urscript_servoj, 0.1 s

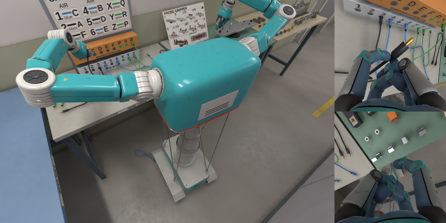R joints 62 95 -36 114 -75 94 19, 400 -404 1118, 19 7 -98, -92 -33 -20, 0, tips 0 18 96, 15 0 123, 0 -16 68, -15 0 123. L joints 32 105 -24 110 -68 50 -7, 471 429 1098, 57 -32 -76, 68 -34 65, 0, tips 0 -17 96, 9 0 121, 0 16 68, -8 0 121. Torso joints 447. Base. Camera -424 404 1597, 55 -29 -78, -45 -89 1
servoj([1.0755, 1.6590, -0.6275, 1.9832, -1.3031, 1.6368, 0.3328]) # right
rq_move(255) # right
set_thumb([0.000, 0.018, 0.096]) # right
set_index([0.015, 0.000, 0.123]) # right
set_middle([0.000, -0.016, 0.068]) # right
set_ring([-0.015, 0.000, 0.123]) # right
servoj([0.5529, 1.8311, -0.4229, 1.9213, -1.1877, 0.8697, -0.1175]) # left
rq_move(255) # left
set_thumb([0.000, -0.017, 0.096]) # left
set_index([0.009, 0.000, 0.121]) # left
set_middle([0.000, 0.016, 0.068]) # left
set_ring([-0.008, 0.000, 0.121]) # left
set_torso([0.447])
set_base([0.000, 0.000, 0.0000])

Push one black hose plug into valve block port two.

servoj([1.0726, 1.6588, -0.6288, 1.9842, -1.3045, 1.6339, 0.3325]) # right
set_thumb([0.000, 0.023, 0.084]) # right
set_middle([0.000, -0.016, 0.075]) # right
servoj([0.6201, 1.6417, -0.4702, 1.9334, -1.5635, 0.9900, 0.2386]) # left
set_thumb([0.000, -0.024, 0.085]) # left
set_index([-0.005, 0.000, 0.112]) # left
set_middle([0.000, 0.017, 0.076]) # left
set_ring([0.004, 0.000, 0.114]) # left
set_torso([0.449])
